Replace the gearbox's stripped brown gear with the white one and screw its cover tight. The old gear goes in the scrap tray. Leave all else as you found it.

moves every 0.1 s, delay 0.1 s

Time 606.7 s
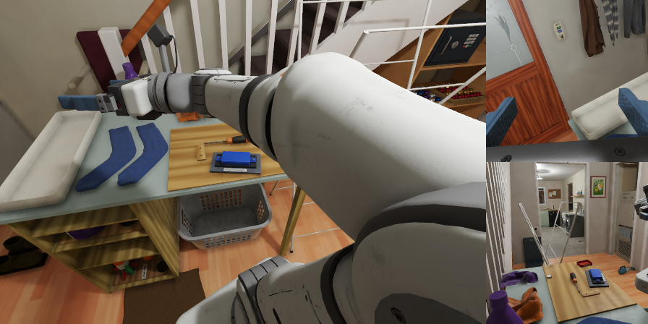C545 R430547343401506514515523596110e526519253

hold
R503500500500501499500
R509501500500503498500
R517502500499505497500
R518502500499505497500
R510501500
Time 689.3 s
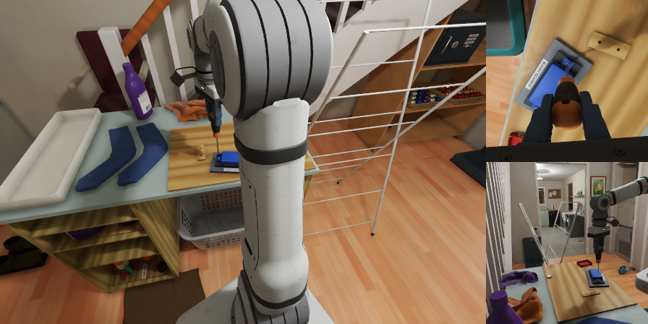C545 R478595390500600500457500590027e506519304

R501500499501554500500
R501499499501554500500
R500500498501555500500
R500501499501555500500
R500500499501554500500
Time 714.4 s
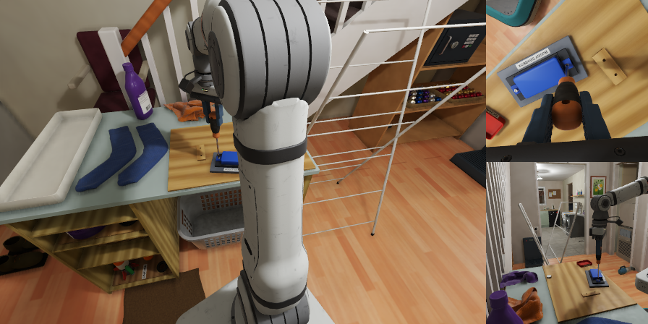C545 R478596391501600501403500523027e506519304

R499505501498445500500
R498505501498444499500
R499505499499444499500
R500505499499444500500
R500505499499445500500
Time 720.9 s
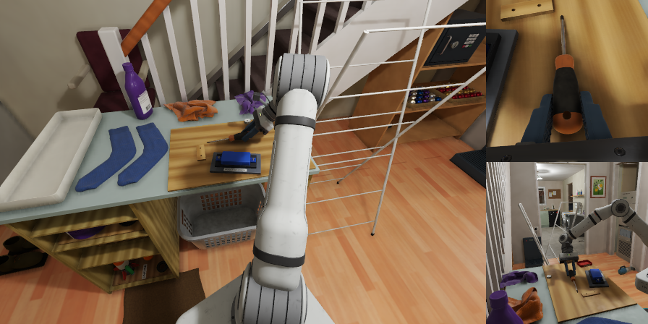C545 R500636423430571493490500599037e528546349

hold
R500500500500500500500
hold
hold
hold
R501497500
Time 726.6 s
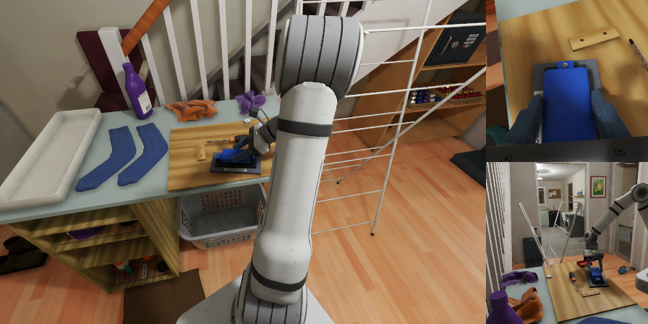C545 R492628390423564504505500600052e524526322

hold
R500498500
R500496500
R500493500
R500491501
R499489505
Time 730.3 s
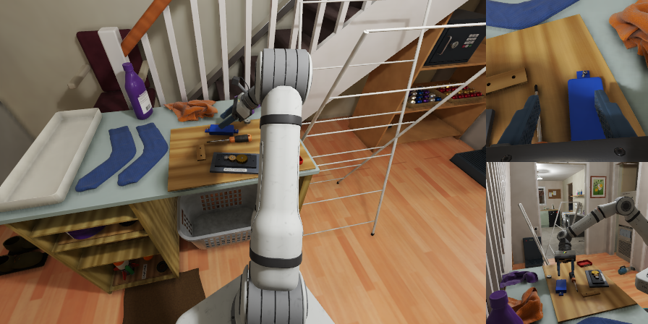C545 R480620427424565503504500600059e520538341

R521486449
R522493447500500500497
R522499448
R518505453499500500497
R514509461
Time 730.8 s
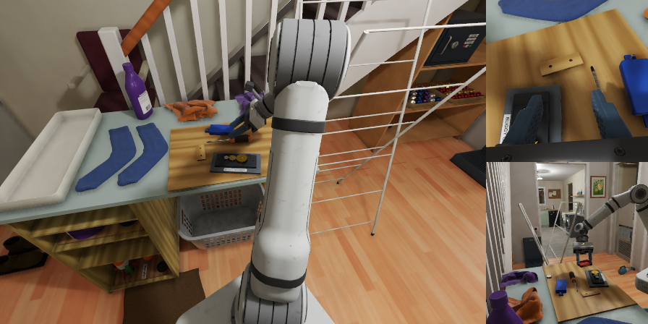C545 R492616399424565505505499600050e523525321

R510510472499500500497
R507507482
R503504492
hold
hold
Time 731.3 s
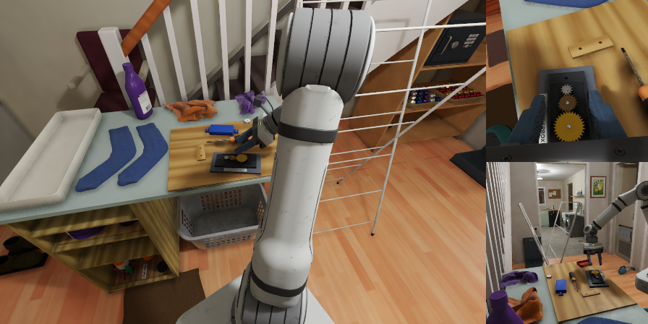C545 R495619390424565504506500600047e524524317

R500500500
hold
R497504500500502500500
R494508501500504500497
R489514501501507500500
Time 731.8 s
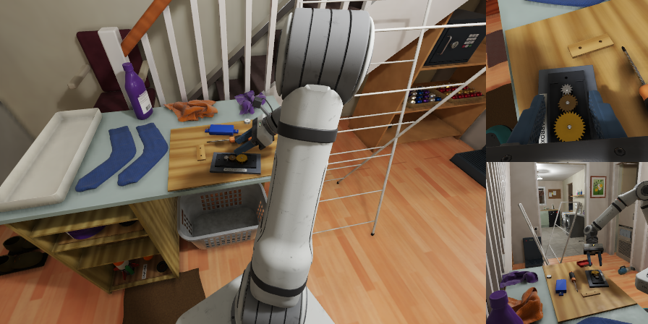C545 R494621390424565506508500600047e523524317

R487520501501509500500
R489522501500508500500
R494520501500506500497
R497514500500504500500
R499509499500502500497
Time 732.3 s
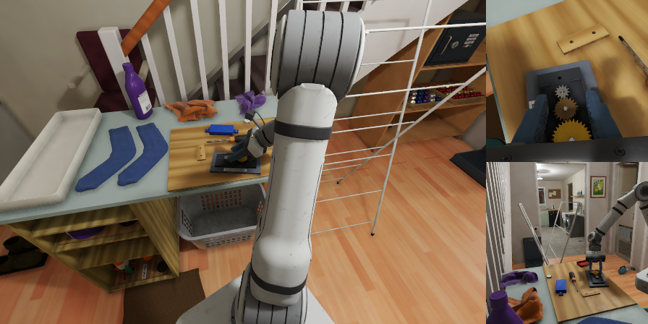C545 R489631391425565516520500598041e522525319

hold
hold
hold
R500500500500500500497
hold
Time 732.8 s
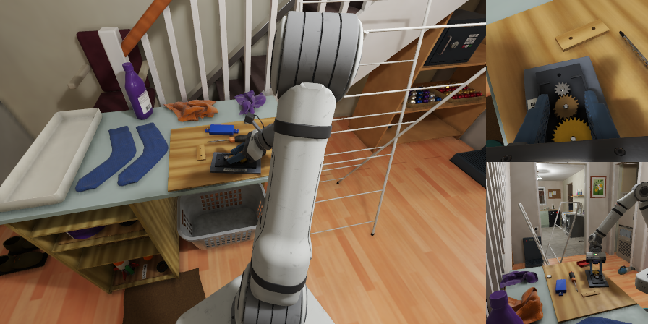C545 R489632391425564516521500598035e522525320

R500500500500500500497
hold
R500499500500500500497
hold
R501500501500500500497
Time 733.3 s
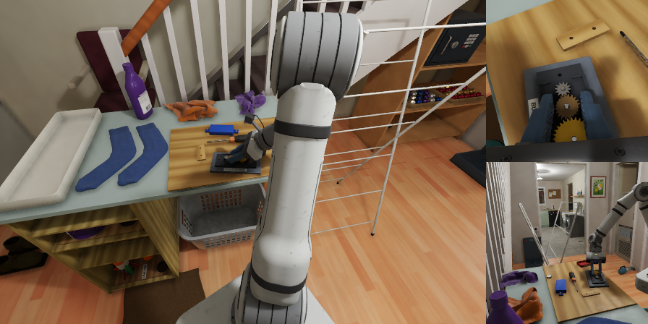C545 R489632390425564516521500598029e522525320

hold
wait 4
R500498501
R500497501
R500494501
R500493501
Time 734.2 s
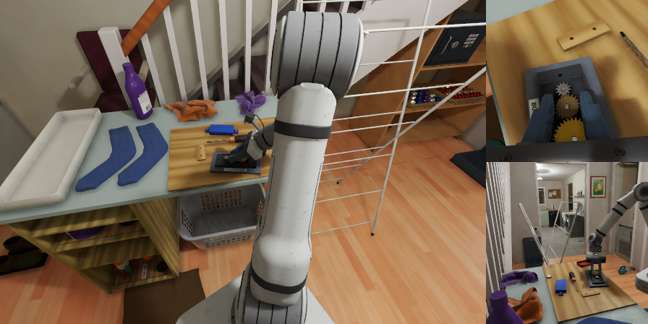C545 R489631390425564515520500598027e522525319

R500490501
R501489501
R503487502
R507487502500501500500
R515487503500502500500
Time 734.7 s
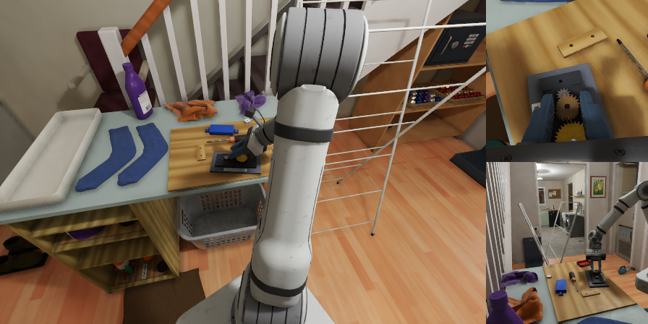C545 R490625391425564516521500598027e522523315

R525488504500503500500
R537490506500504500500
R546492508500504500500
R551498508500504500500
R553503509500505500500
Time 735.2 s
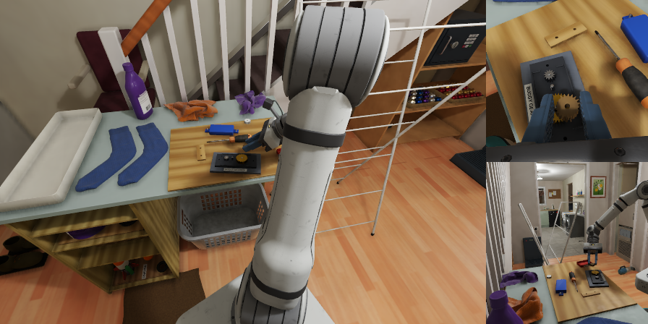C545 R508620394426564520527500596027e529524315

R553507508500505500500
R552510508500505500500
R545512506500504500500
R537512505500504499500
R526510503500503499500
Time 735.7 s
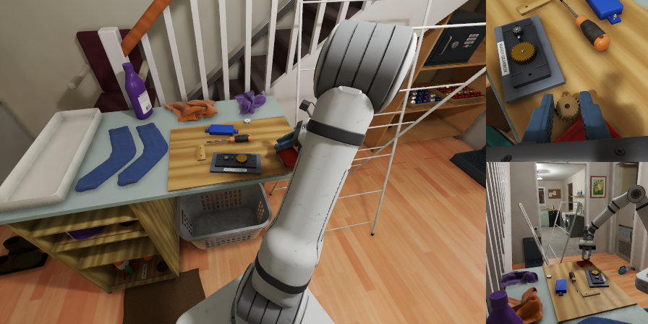C545 R536625398428564527535500594027e541529321

R516507502500502500500
R507504501
R502501500
hold
hold
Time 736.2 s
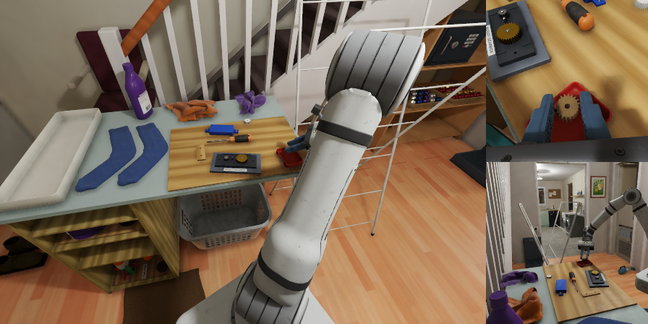C545 R540627399429564528537500593027e543530322

R500502500
R500506500
R500511501
R500513501
R500513500
R500512499
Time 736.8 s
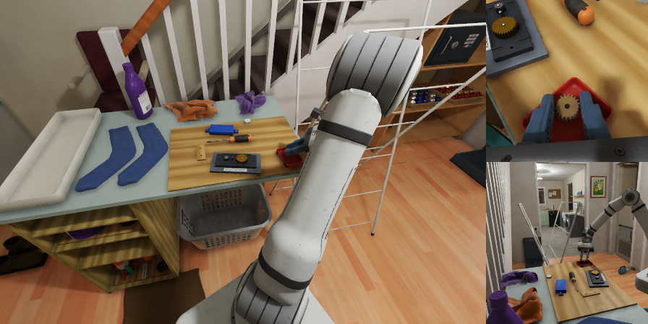C545 R540632399429564528537500593027e545532324

R500509500
R500505500500500500509
hold
hold
hold
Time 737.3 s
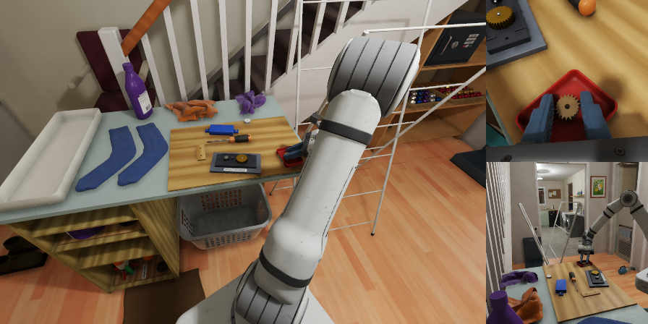C545 R540635399429564528537500593036e546533326

hold
hold
R500498500
R500496500
R500492500
R500489500
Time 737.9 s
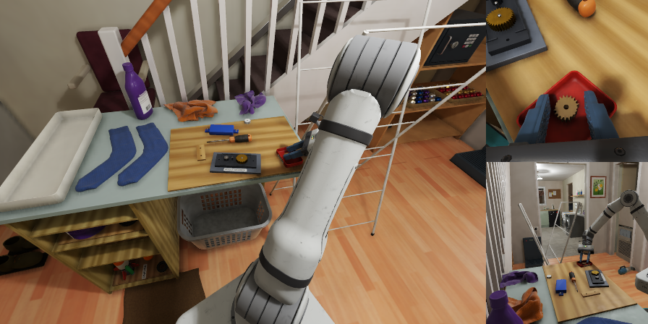C545 R540634399429564528537500593036e545533325

R500487500500500499500
R500486500501499498500
R500488501503495494500
R499490502504492490510
R498494503507488486500
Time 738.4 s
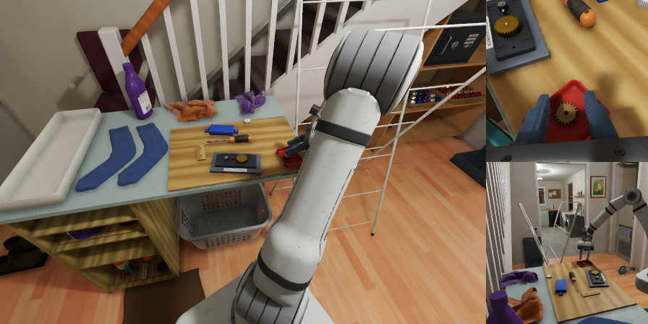C545 R540627399433569526531494595037e541529321

R499496504509484482500
R500498505510481479500
R500499506511479477500
R500499506511478477500
R500498507511477478500
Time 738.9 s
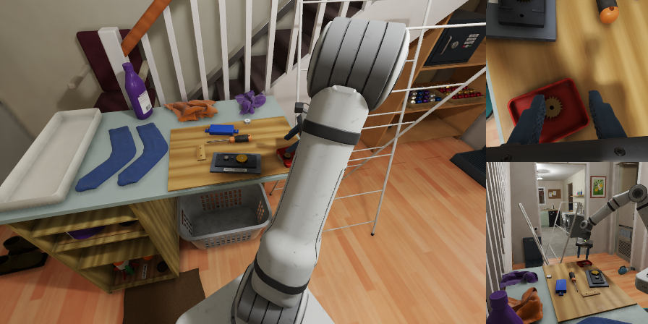C545 R540626402454586521490472595046e533526318

R500497508510477479500
R500497509510477479500
R499497510510476479500
R498497510509476480500
R498497510509475480500
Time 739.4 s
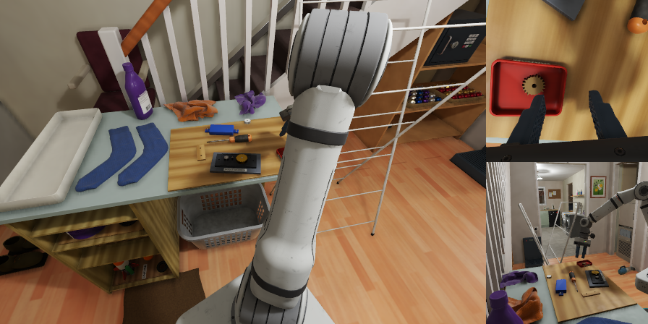C545 R539625407480595524441469574046e527523315

R498497511508475480500
R498497511508475480500
R497496512508475481500
R497496512507474481500
R496496513506474481500
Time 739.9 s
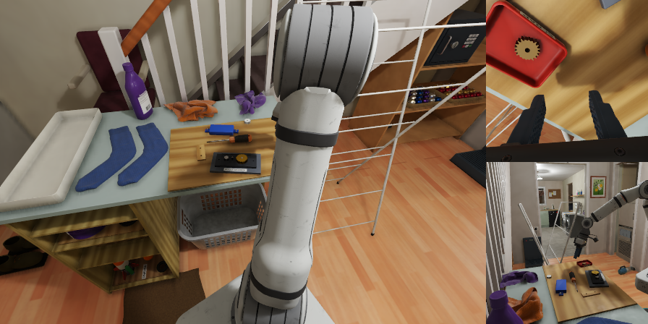C545 R538623413502594534407489534046e522522313

R496497514506474481500
R495496514506474481500
R495496514506473482500
R495496514506473482500
R494496514506473481500
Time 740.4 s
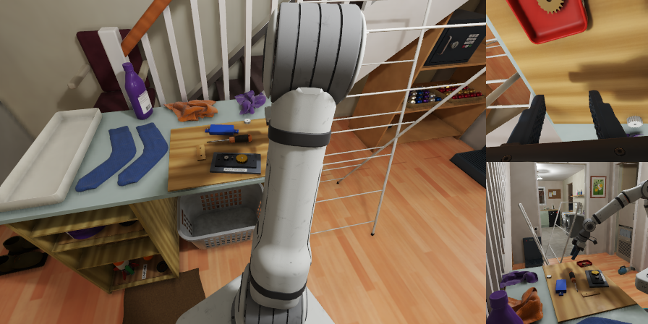C545 R535621420513587548403522487046e519522313

R493496515506473481500
R492496515505474482500
R492497515505474482500
R492497515505473481500
R492497515505473481500
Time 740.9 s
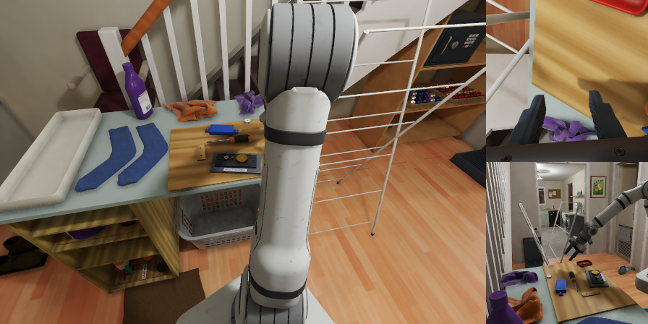C545 R531619428514576563433555449046e517522314

R491497515505473482500
R490498515505473482500
R491498515505474482500
R491498514505474483500
R490498514506474483500
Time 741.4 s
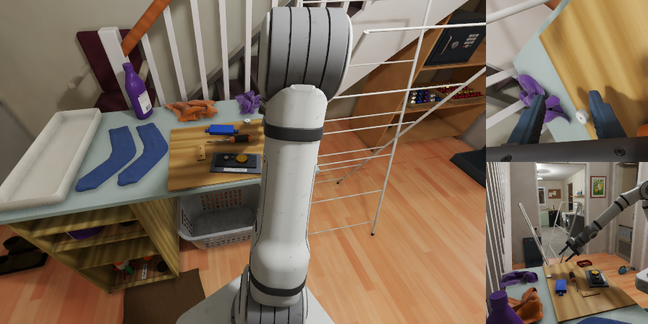C545 R526618436504566575485574435046e518524317

R490498515506473482500
R490498515506473482500
R489500514506473483500
R489500513507473483500
R489500513508473483500
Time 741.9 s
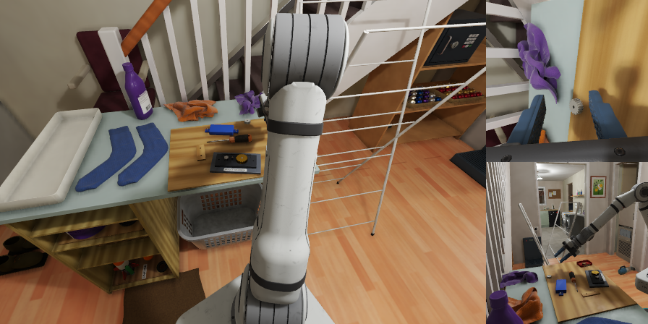C545 R520618444484558580545576453046e520526323

R489500513508473483500
R489501512507473483500
R490501512508473483500
R490502511508473484500
R490503510509472484500
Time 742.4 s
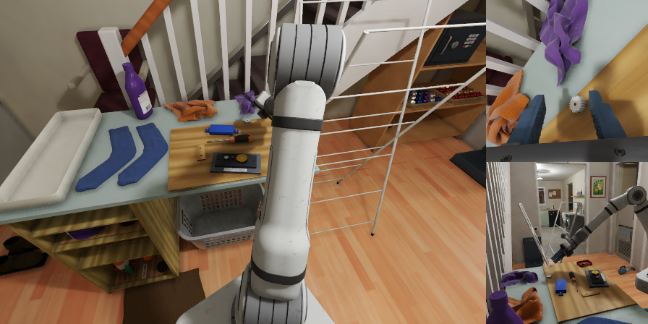C545 R514618449465555576578562491046e523531331

R490503509509472484500
R491503508509473484500
R491503508509473485500
R492504507509472485500
R493505507510472485500
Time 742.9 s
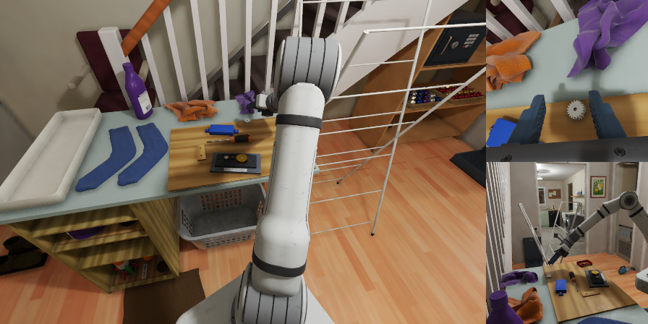C545 R509620454444557560583531547046e527538340

R493505506510472485500
R493506505510473485500
R495506504508476487500
R496505503507479489500
R498504502505485492500
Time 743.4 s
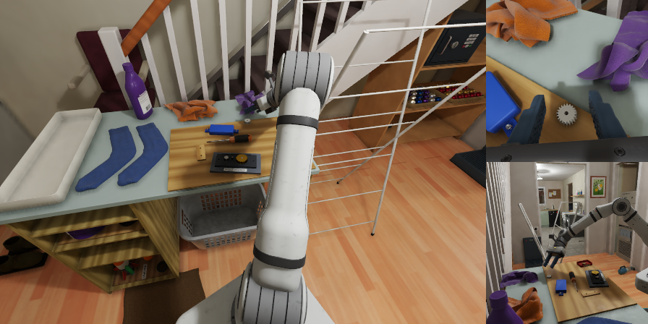C545 R506623456436563544560505580046e529545348

R499503501503490495500
R500501500501495498500
hold
R500499500500500500500
hold
hold
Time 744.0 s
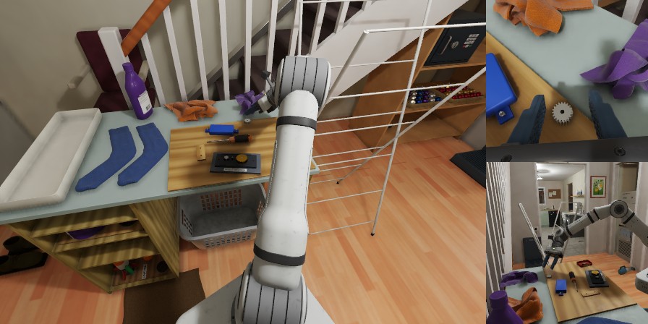C545 R506624456435565540552500585046e529547350

R498503499500502500500
R496508499501504500496
R494514499501506500500
R494520499500508500500
R496522499500508500496
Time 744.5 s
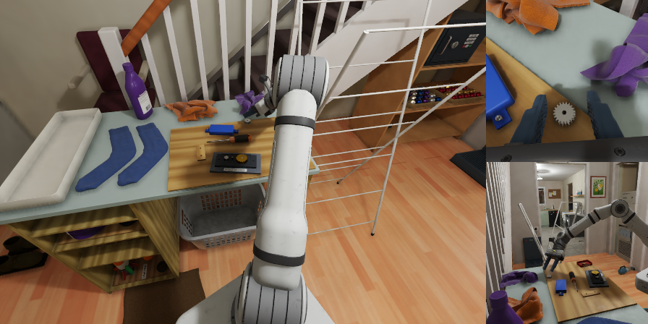C545 R504631456439564547561500579039e527546349

R498521498500506500500
R499515499500504500500
R499508500
R500503500
hold
